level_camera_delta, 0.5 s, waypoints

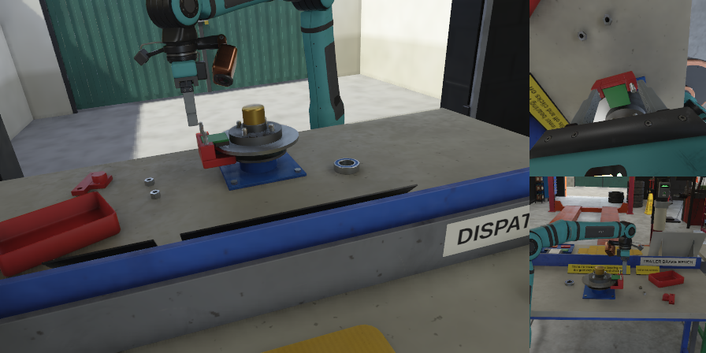R -181 221 829, 0 100 0, -21 0 98, 68. Camera 371, -3 42 91, 100 8 0

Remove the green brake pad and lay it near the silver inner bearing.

R552502500500495500500
